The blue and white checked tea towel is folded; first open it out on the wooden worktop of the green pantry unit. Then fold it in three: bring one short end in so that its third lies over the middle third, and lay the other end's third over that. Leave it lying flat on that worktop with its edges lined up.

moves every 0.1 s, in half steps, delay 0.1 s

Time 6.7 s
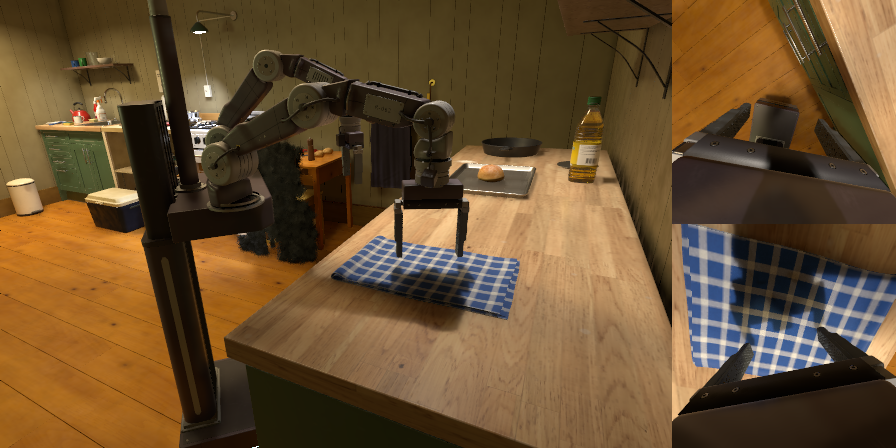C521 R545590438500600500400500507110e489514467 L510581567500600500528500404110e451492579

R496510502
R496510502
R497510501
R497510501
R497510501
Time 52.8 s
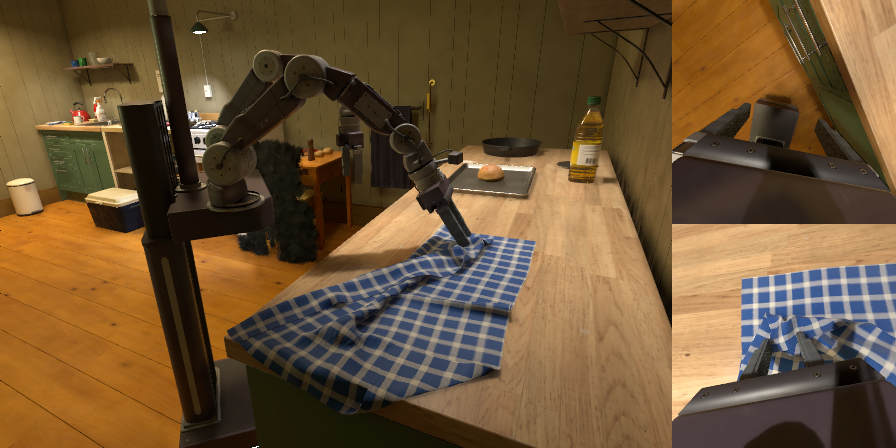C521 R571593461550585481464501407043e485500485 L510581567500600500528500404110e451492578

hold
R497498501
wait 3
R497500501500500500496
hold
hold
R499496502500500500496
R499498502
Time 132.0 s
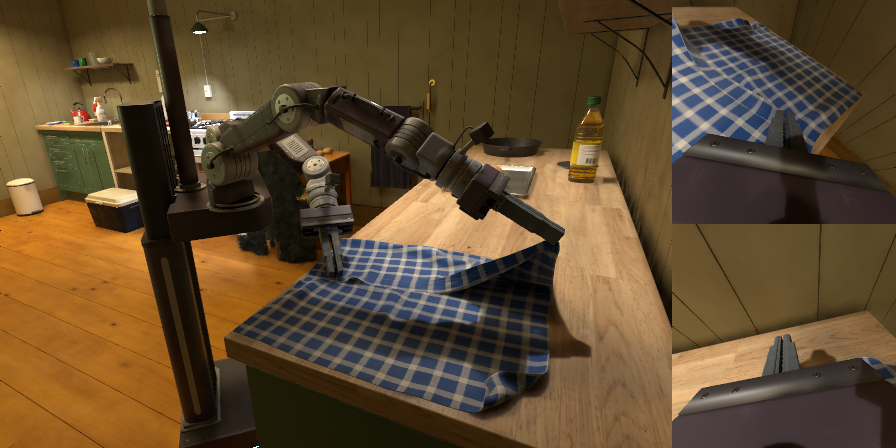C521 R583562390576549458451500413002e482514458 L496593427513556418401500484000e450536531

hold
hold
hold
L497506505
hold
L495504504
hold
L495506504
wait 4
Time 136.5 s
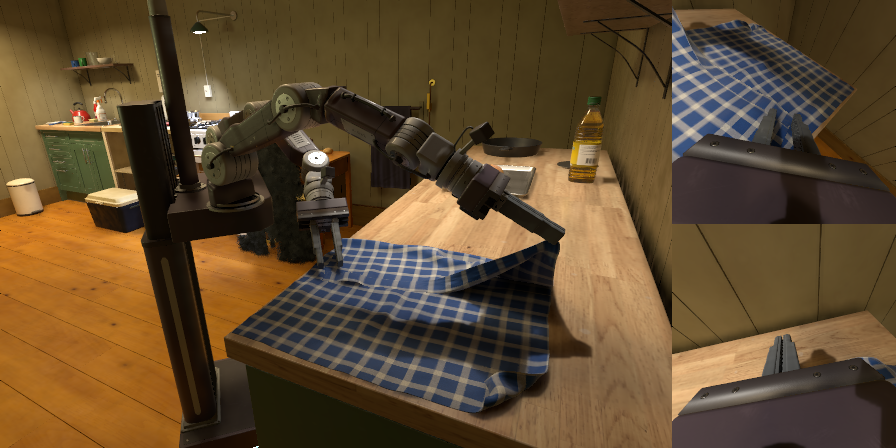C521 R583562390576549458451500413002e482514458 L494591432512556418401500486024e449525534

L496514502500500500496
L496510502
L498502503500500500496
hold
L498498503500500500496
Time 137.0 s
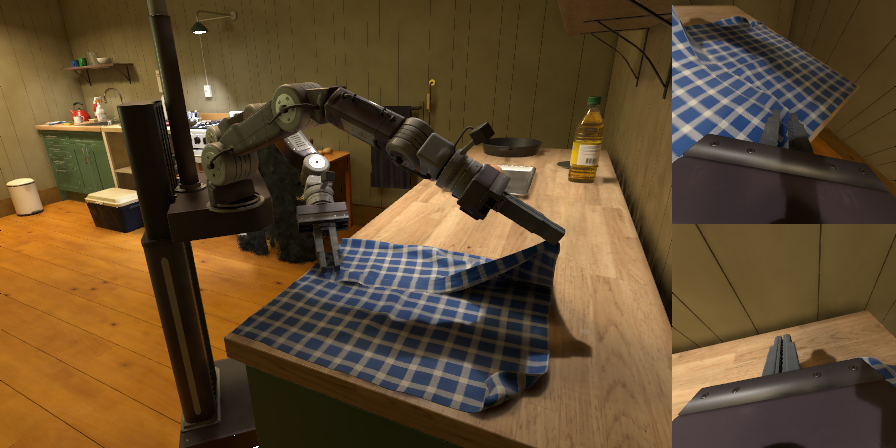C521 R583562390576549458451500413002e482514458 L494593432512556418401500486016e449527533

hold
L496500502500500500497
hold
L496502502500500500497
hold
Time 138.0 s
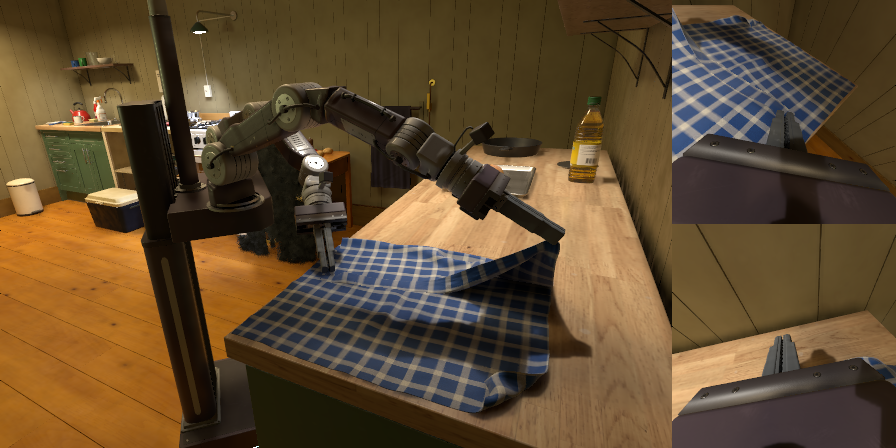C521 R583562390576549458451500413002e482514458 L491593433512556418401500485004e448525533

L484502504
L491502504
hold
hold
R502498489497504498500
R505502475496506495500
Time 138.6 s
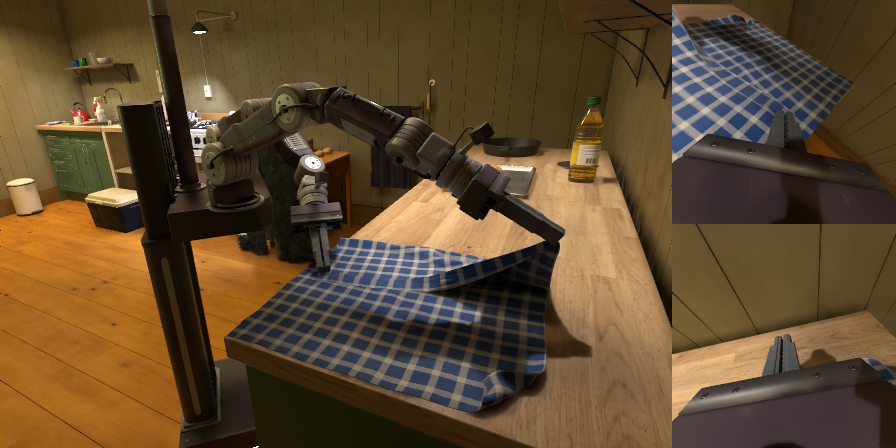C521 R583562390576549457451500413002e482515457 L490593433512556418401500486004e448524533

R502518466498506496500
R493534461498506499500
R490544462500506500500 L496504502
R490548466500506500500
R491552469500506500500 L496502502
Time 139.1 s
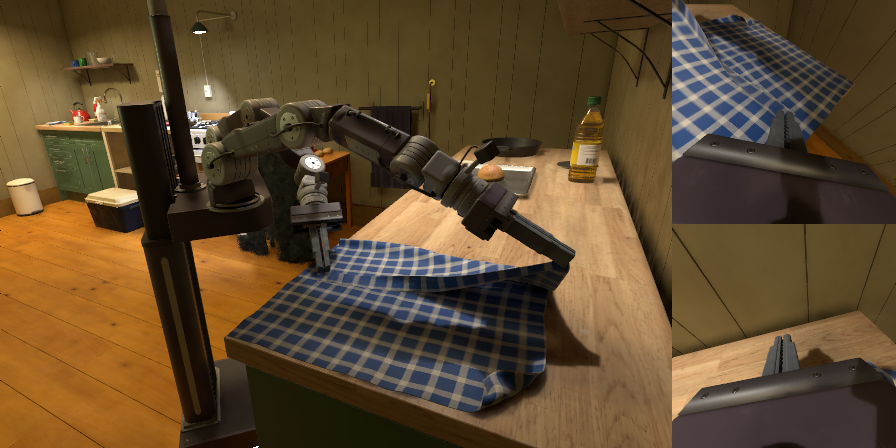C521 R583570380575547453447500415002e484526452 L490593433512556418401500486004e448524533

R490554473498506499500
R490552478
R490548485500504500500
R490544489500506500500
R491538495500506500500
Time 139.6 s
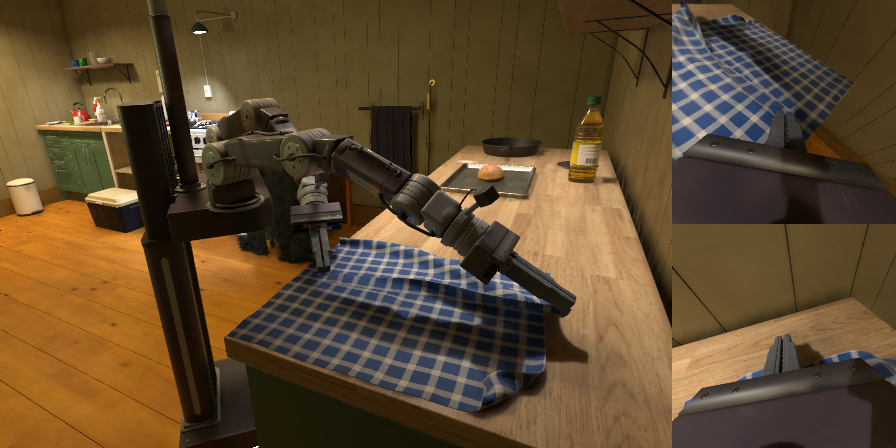C521 R581584374572547450443500418002e485539450 L490593433512556418401500486004e448524533

R492530498500506500500
R491522499
R493512500
hold
hold
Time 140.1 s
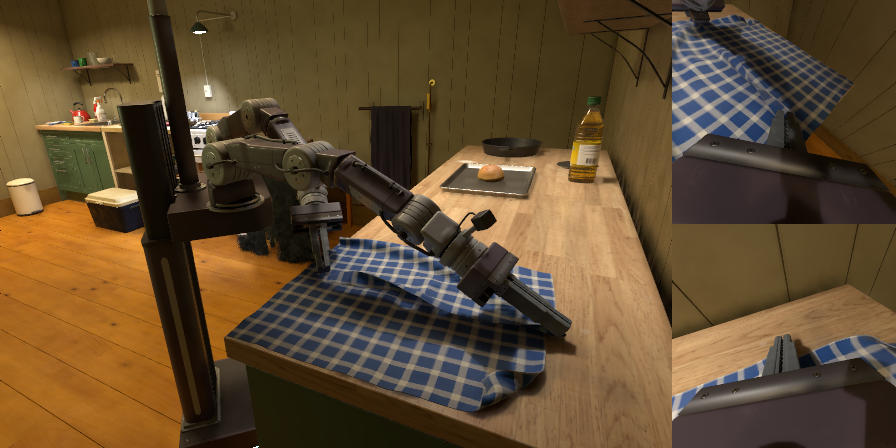C521 R580591372571547447440500420002e486542450 L490593433512556418401500486004e448524533

hold
hold
L498482508498500499500
L500468512498502499500
L512468519498502499500
L526478527
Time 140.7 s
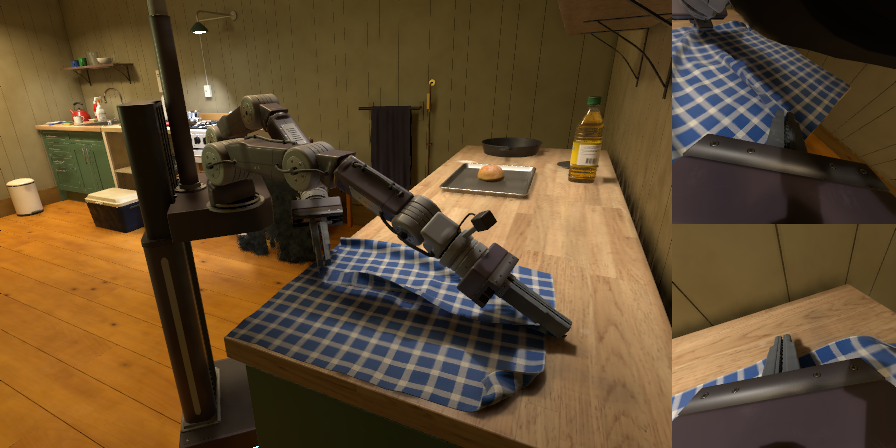C521 R580591372571547447440500420002e486542450 L491589435512555417401500486004e448520535

L536494522
L535508512
L520510505
hold
hold
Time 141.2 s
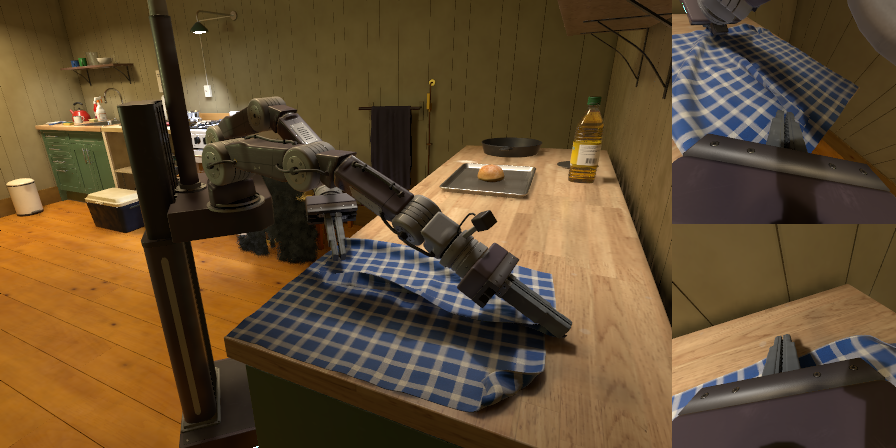C521 R580591372571547447440500420002e486542450 L498589437511555417401500487004e452524537

hold
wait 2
L497498501
hold
L497500501
hold
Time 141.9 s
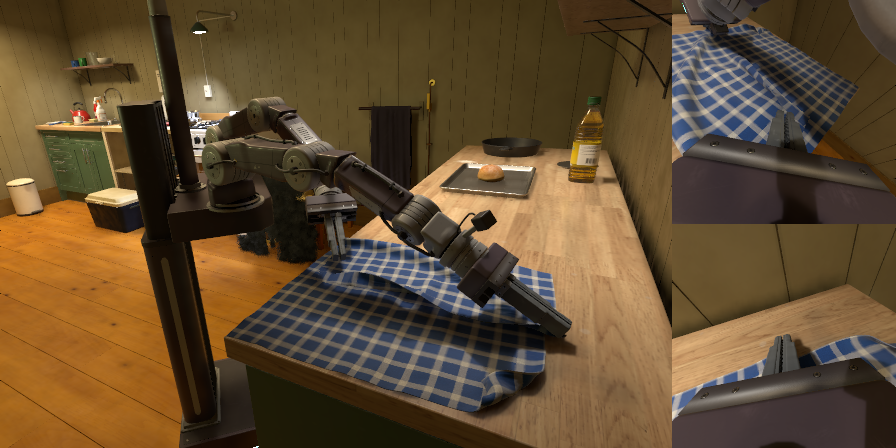C521 R580591372571547447440500420002e486542450 L498589437511555417401500486004e452524537

hold
R495496504500502500514
hold
hold
hold
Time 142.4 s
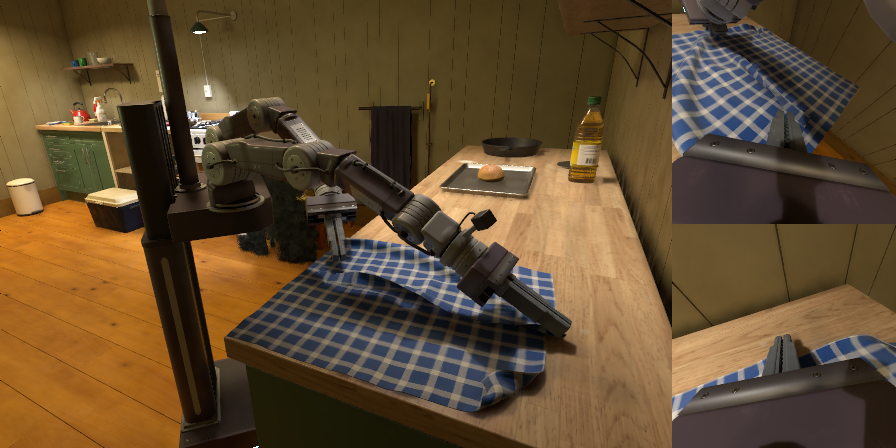C521 R580591373570547447440500420016e486541450 L498589437511555417401500486004e452524537

R493496503 L498496503
R486480508500498500500 L499486513500498500500
R478464513e488440500 L499474521502498501500e495476509
R463456522504496505517 L500468528504498500500
R446458533509496512500 L503466530
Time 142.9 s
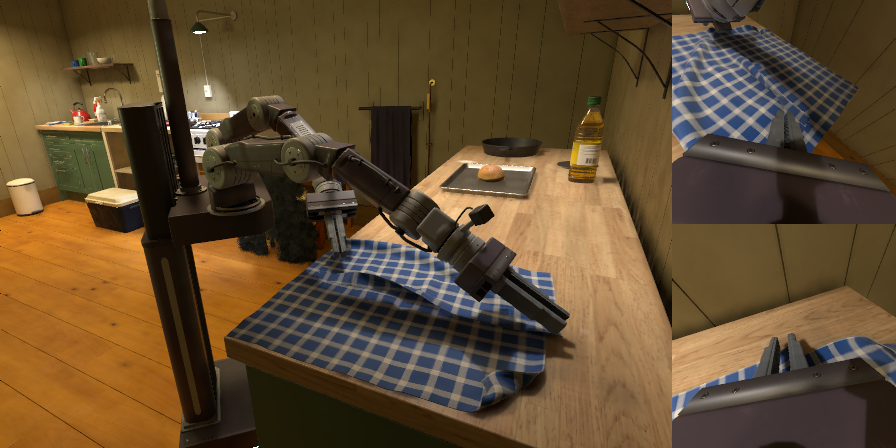C521 R578586374571548448441500420016e484530450 L499585439512555418401500485004e451519539

R433472546512494519531 L507476535504496500518
R423476552515494521500 L513476536508492502500
R416482555516492524514 L518482536510486503540
R413486555516492524500 L521490538511484504500
R413490555514494523500 L525494540512484503522
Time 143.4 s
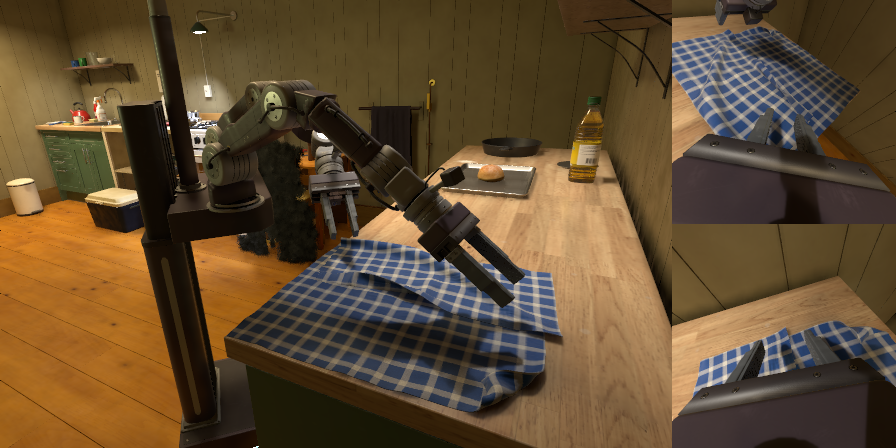C521 R561579386564564458446500416069e474506456 L503580448517561423403499478044e450511543

R413492555514494523500 L527498544512484503500
R413498555514496523500 L527498544512482503522
R412504554514498523500 L527498541514482504500
R412508554513498522500 L527496541514482504500
R413510555513498522500 L528496542513482505500
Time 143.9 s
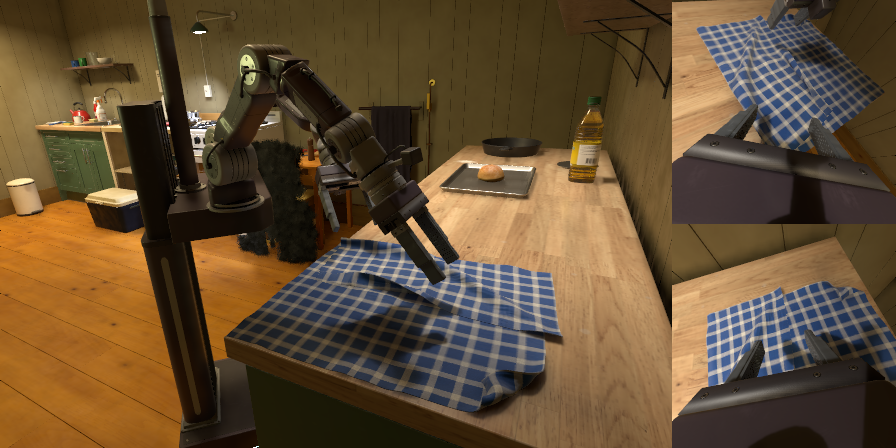C521 R538578400552580469449500414069e463492463 L511579459526570434407500463088e450508546

R413510555513498522500 L521498536510486503500
R414512554513498522500
R416516550511498521500
R420520548511498521500
R430528542509498517500
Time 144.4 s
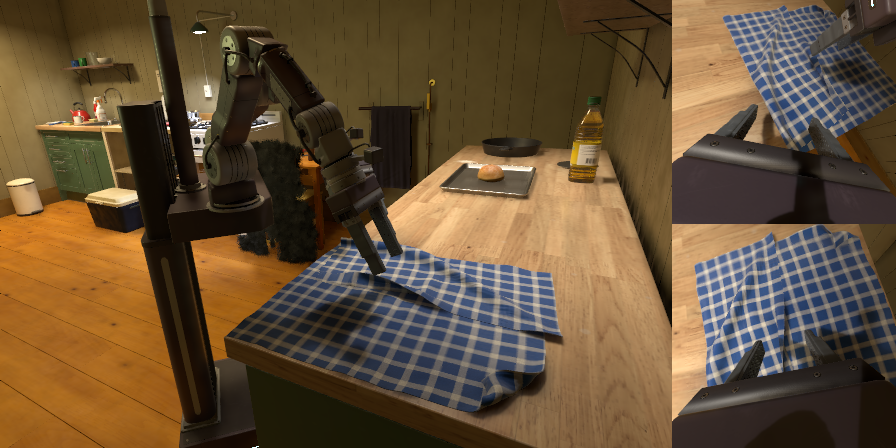C521 R517581414538590478451500413069e455485470 L514579465530574440410500456088e450507547

R446534533
R462540521
R477542512
R487534506
R493516503
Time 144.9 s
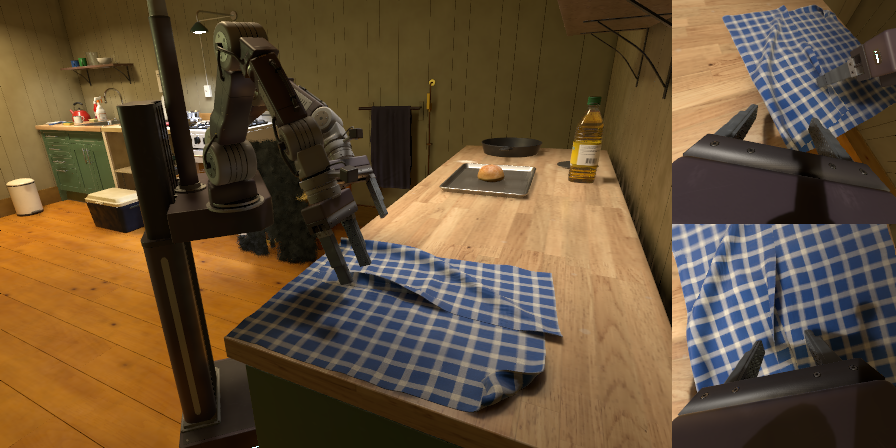C521 R506591420533592481451500413069e454485469 L514579464530574440410500456088e450507547

hold
R498498503
hold
hold
hold
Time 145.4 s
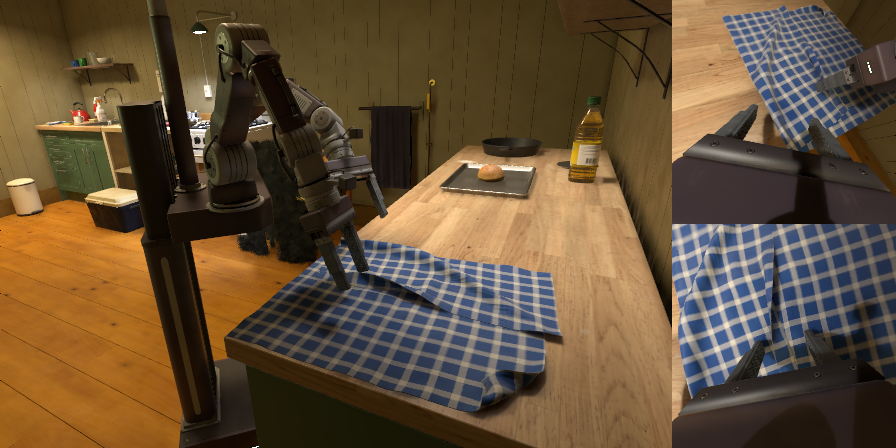C521 R505593420533593481451500413069e454485469 L514579464530574440410500456088e450507547

R502498501 L501500503
R502498501
R502498501
hold
hold
R492500490
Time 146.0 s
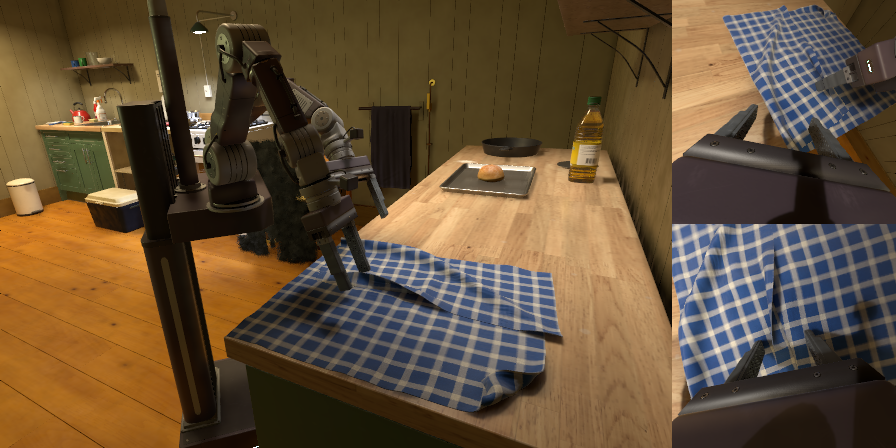C521 R506593420533593481451500413069e455485469 L514579464530574440410500456088e450507547

R483498481502498501500
R480494479
R481490482500500500500
R479488485
R474488485
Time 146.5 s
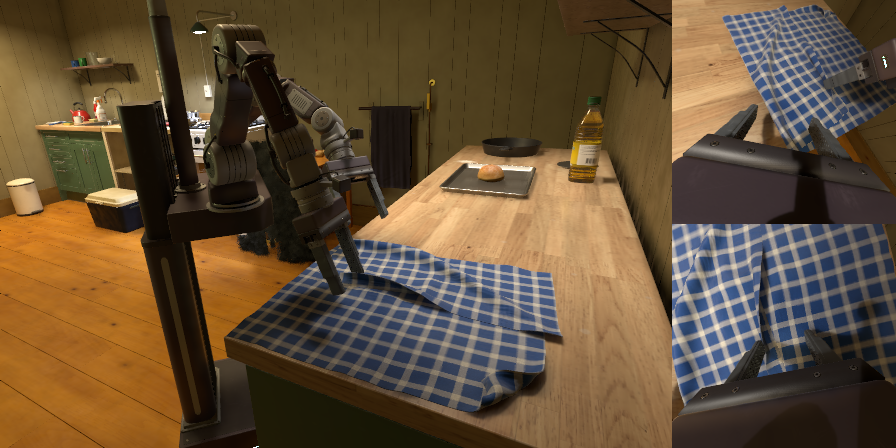C521 R501591414533593482452500412069e452486467 L514579464530574440410500456088e450507547

R470490480
R464496474
R459504471
R459508471
R472504481
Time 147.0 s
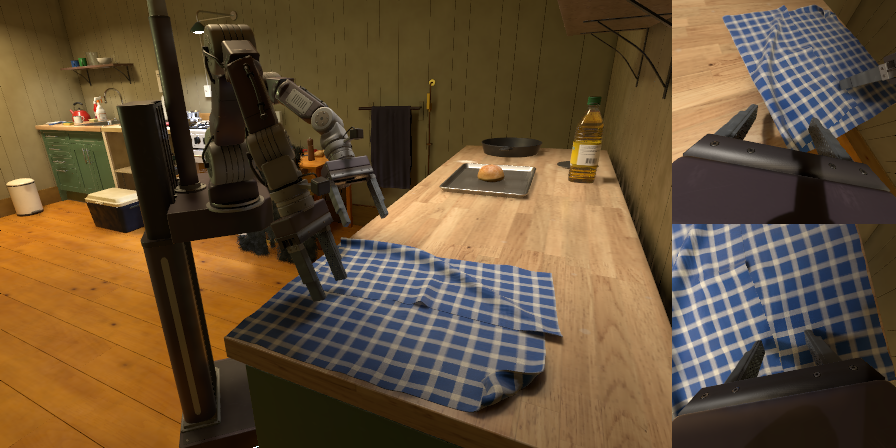C521 R492591407533593482452500412069e448486463 L514579464530574440410500456088e450507547

hold
hold
hold
hold
R531480502498498496500 L497502493
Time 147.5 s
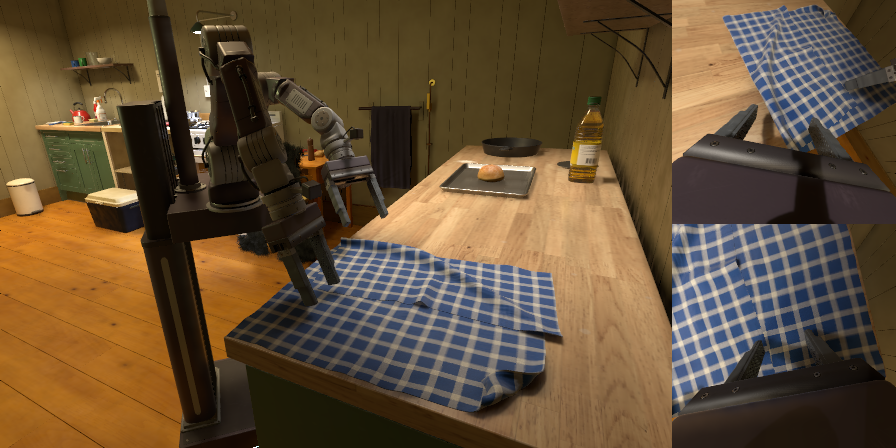C521 R491592406533593482452500412069e448486463 L514579465530574440410500456088e450507547

R563462503494494490497 L495506485500498500496
R578462507493494489500 L496510484500496500500
R581470509494494490500 L496508484500496500500
R583480512496496488500 L496508484500496500496
R586490516496496488496 L494508483
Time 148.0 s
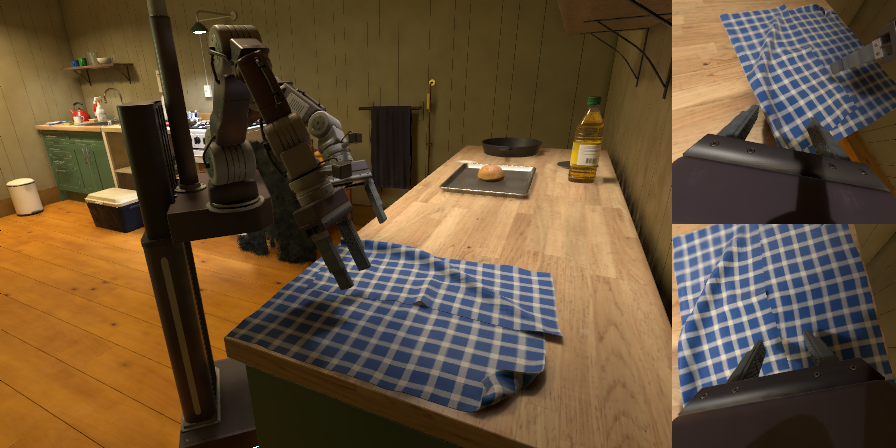C521 R510584408541589479456500410066e453486465 L513582460531574441412500453080e450510543

R588498517496496488500 L495508481500498500496
R588500517497496489496 L496508484500496500500
R588500517496496491500 L496508484500496500496
R586502519494496490500 L494506483
R589502518496496488500 L496508484498498499496
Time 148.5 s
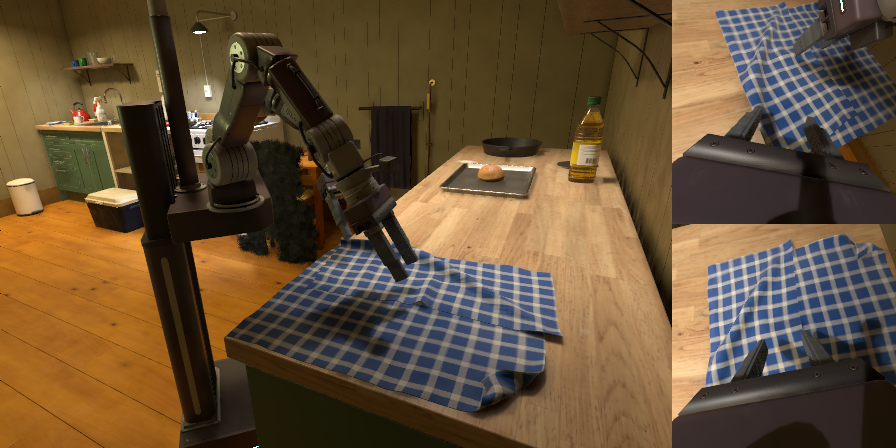C521 R534585412549584478459500409058e463491465 L513584454533575442413500451072e449515540

R589500518496496488496 L496508484498496499500
R586500519497496489500 L496510484500496500496
R588500517496496491496 L495510485
R588500517494496490500 L494512490500498500496
R588502520496496488497 L495512492
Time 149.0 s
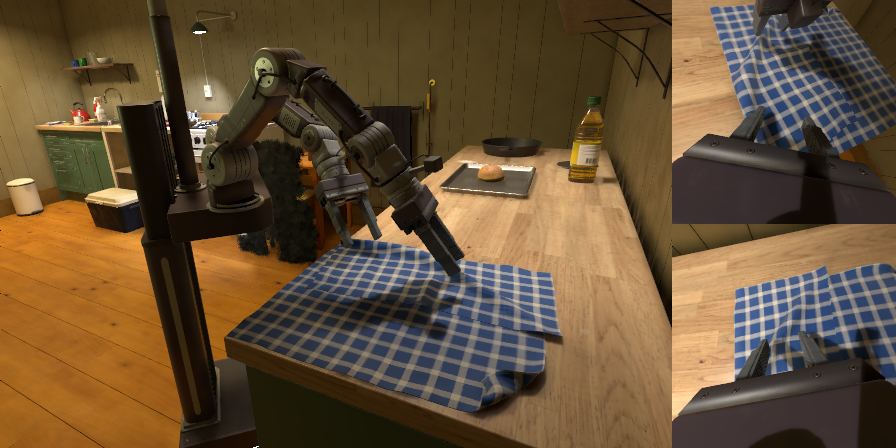C521 R558586417557579477462500407050e475499466 L512587450534575443414500449060e449519536

R585508518496496488500 L496516495500500500496
R579514517494498490500 L497518498
R571528514497498493500 L497520501498500499496
R558538511 L498520503
R534528509499500497500 L498512503500500500496
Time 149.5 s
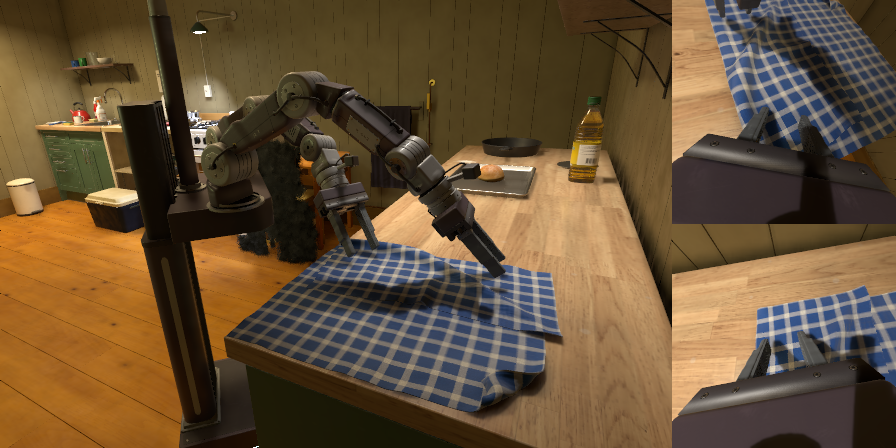C521 R578592421562575476465500407047e486512466 L512593449534574443414500449052e449522535

R510510503499500497497
L496496502500500500497
hold
hold
hold
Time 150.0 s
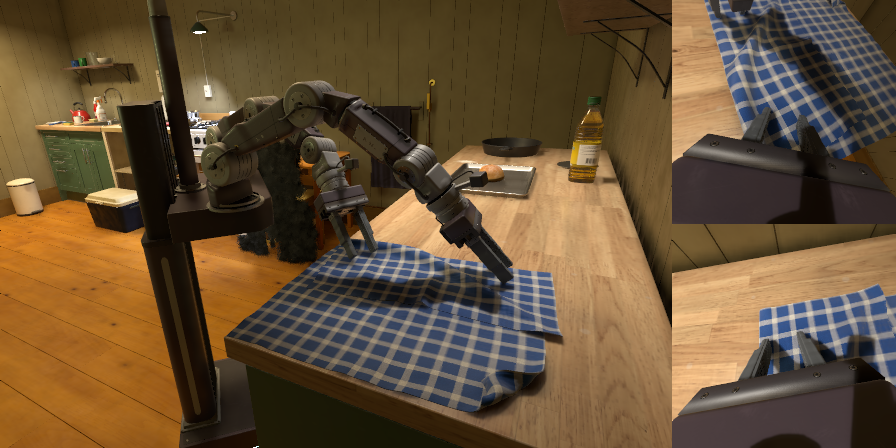C521 R579593421563574476465500407044e487513466 L512593449534575443414500449045e449523535

hold
hold
R497496501 L495496501
hold
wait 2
L498500503
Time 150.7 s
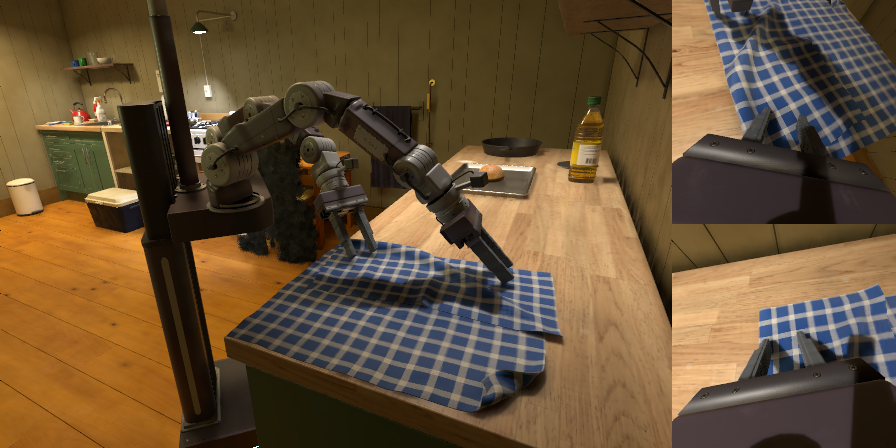C521 R579593421563574476465500407044e487513466 L512593449534574443414500449045e449523535

R496498502 L498502503
R496500502 L496502502
R497500501 L496502502
R499502502 L500502504
R501502505500502500500 L506504510500502500500
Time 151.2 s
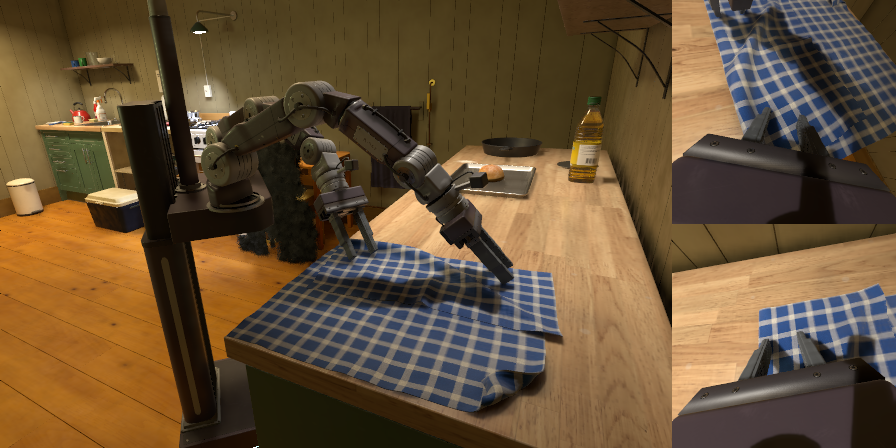C521 R579594421563574476464500407044e487514466 L512594449534574443414500448045e449523535

R506500510500504500500 L510504518500504500500
R512502514500506500500 L517506526500504500500
R518502517500506500500 L523506532500506500500
R519502518500506500500 L527504537502508501500
R521502519500508500500 L530504539502508501500
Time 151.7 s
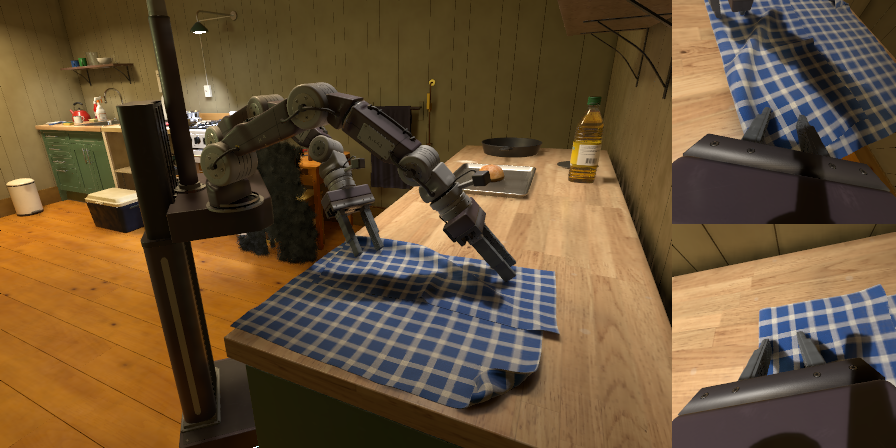C521 R582594424562574473460500408044e489515468 L517594455532574441412500453045e453522539

R521502519502508501500 L530504539502508501500
R520502521501508503500 L529504538502508501500
R521502519499508502500 L527504537500506500500
R519502518500506500500 L525504536500506500500
R516502516500506500500 L522504534502506501500
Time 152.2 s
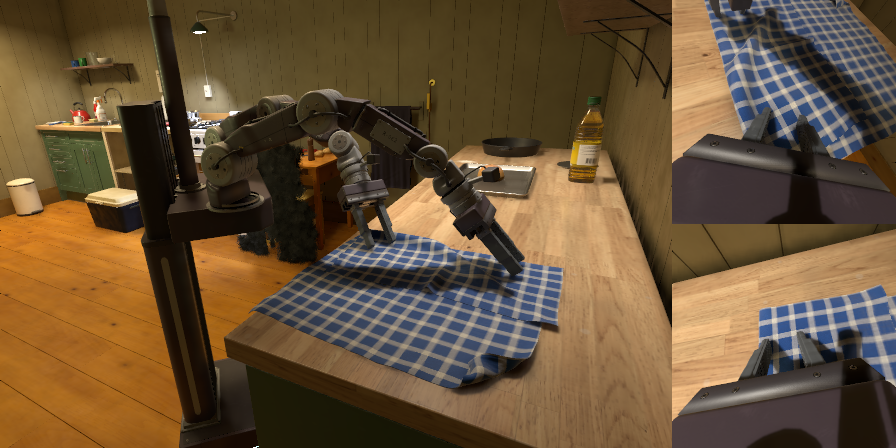C521 R588594429559574469454500411044e493519472 L524594464528574439409500459045e459523544

R512502514500506500500 L519504527502506501500
R509500512 L516504524500504500500
R507500509500502500500 L509504517
L504504509
hold
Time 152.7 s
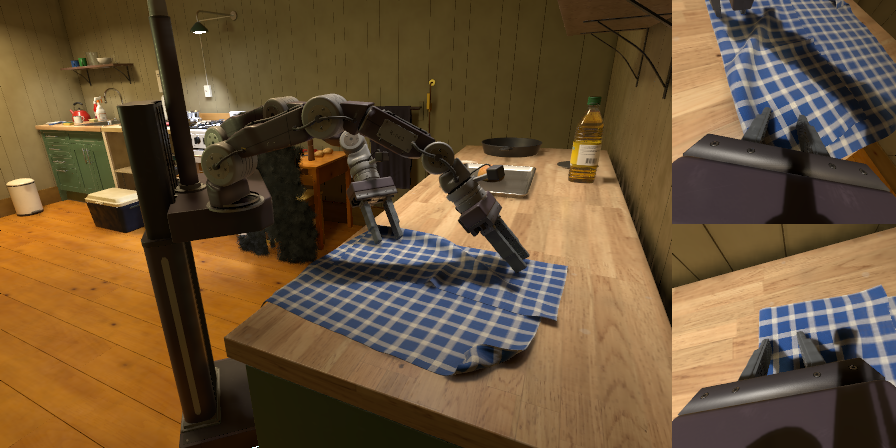C521 R591594431558574467451500413044e495521474 L528594469526574438408500462045e461524547

hold
R496478495500500500497 L494486499502500501497
R495458485 L487468495500502500500
R493454468496504495500 L477464484497506498500
R489466452494506490500 L466474475492510498500
R489480437493506489500 L458486465490512497500
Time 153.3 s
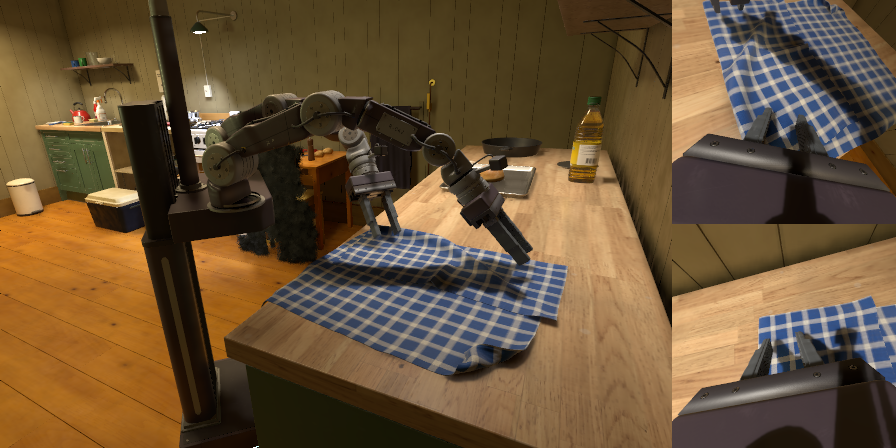C521 R590587426559573465450499414041e493518472 L525589466524573436407499464042e459521547

R488490430494508490500 L454494461489512496500
R487494427493508489500 L454498461489514496500
R486494426493508489503 L454496461488514497503
R486496429493508489500 L452496460488514497500
R488496430493508489500 L453498462489512498500
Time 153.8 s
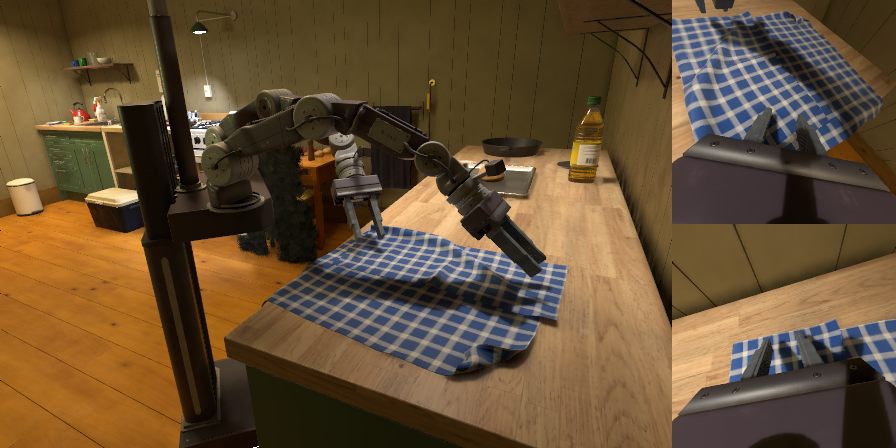C521 R587585406563564457444500417041e491521464 L514587455518565426403500476042e456519544

R490506436492506490500 L456504464490512497500
R490514443493506491500 L460510465490512497500
R493532456497504493500 L466522471494508499500
R498542468 L475530476
R499528486 L487522487
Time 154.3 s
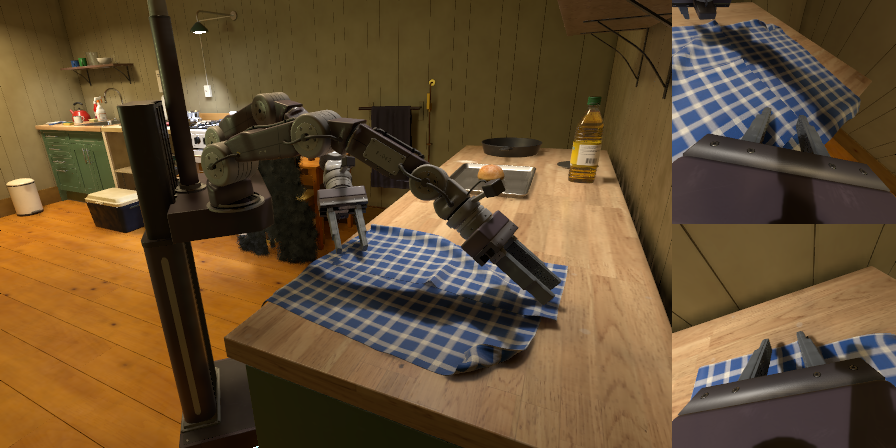C521 R586591391565558451440501420044e491532458 L504591446513560421401500484045e454523540

R498508496
R496498502498500499497 L495498504498500499497
hold
R496498502 L497498501
hold
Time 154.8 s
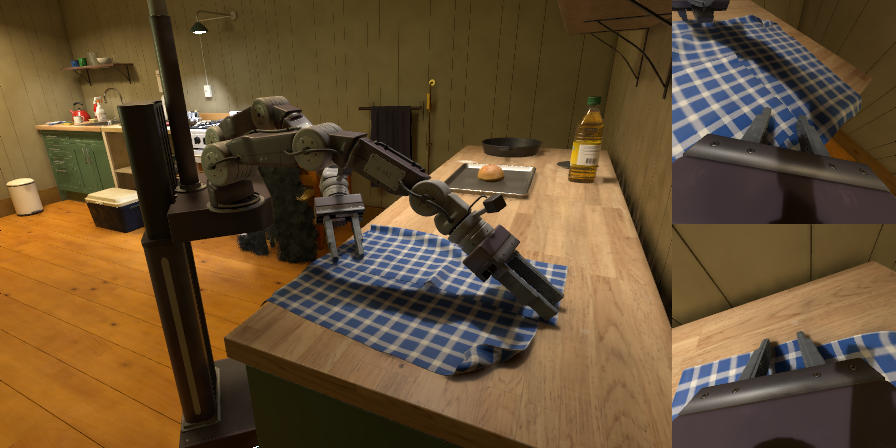C521 R586593390566557451440500420041e491534458 L503593445513559420401500484042e454523539

hold
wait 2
R496498502500500500503 L496498502500500500503
R495498504
hold
R497498505500500500497
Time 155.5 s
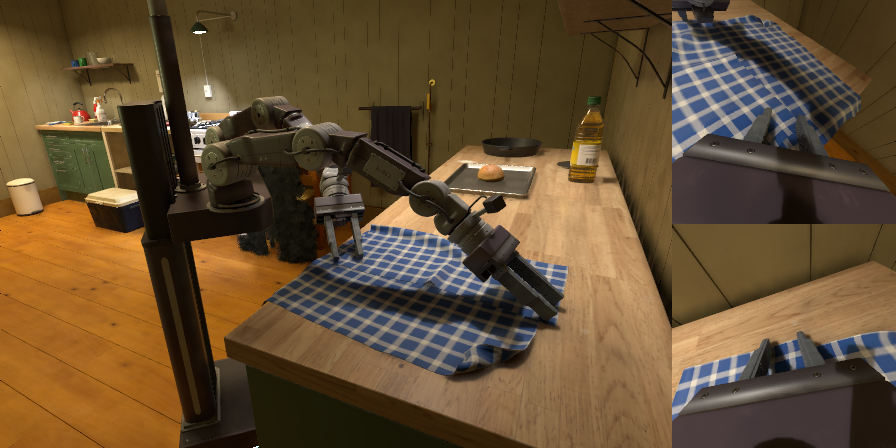C521 R586593390566557451440500420044e490534458 L503593444513559420401500484042e454523539

L499498502500500500503
hold
R498498503500500500509
hold
hold
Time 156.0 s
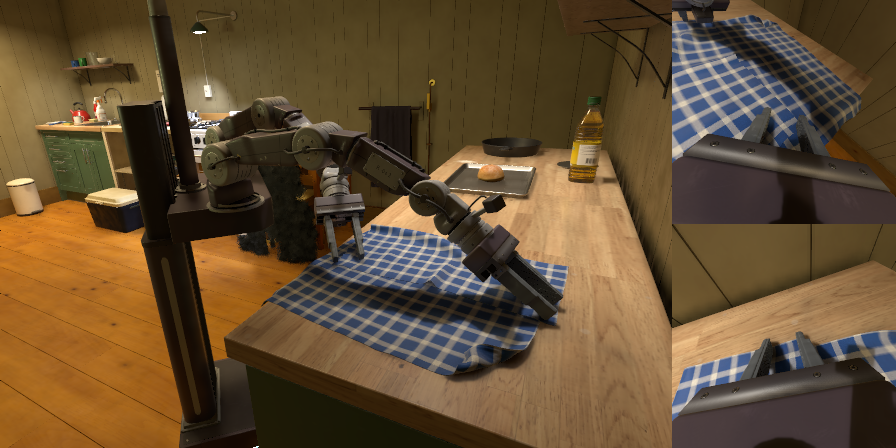C521 R586593390566557451440500420041e491534458 L503593444513559420401500484045e454524539

R496498502500500500506 L496500502
R494498499
R490500497 L496502502
R492500498 L496504502
L496504502
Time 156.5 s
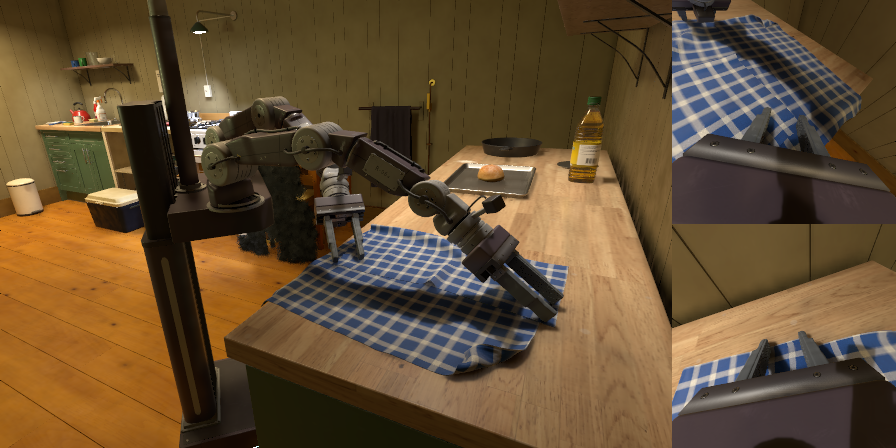C521 R585593389566557451440500420049e490533457 L503593444513559420401500484045e454524539

L496506502
R499500502500500500496 L496506502500500500496
L496504502
L496504502503500499496
R496502502499500502496
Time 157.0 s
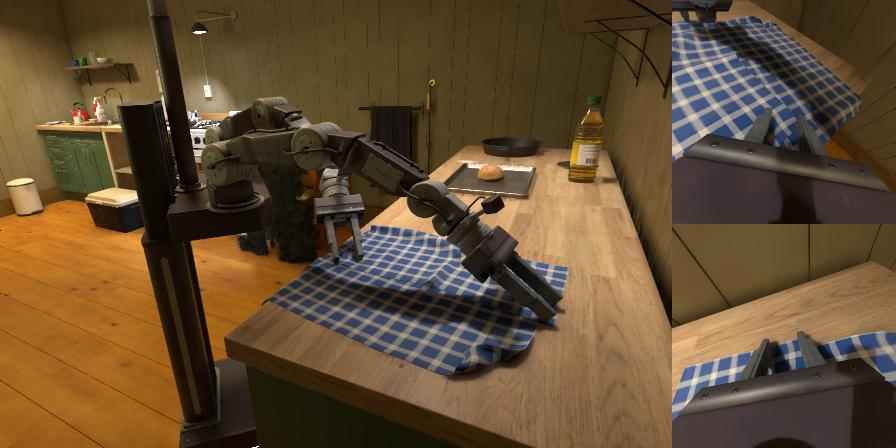C521 R585593389566557451440501420045e490534457 L503593444513559420401500484038e454524539

L499504502502500501496
R498500503502502501496
L498504503500500500496
R498502503500500500496
L496504502501500498496
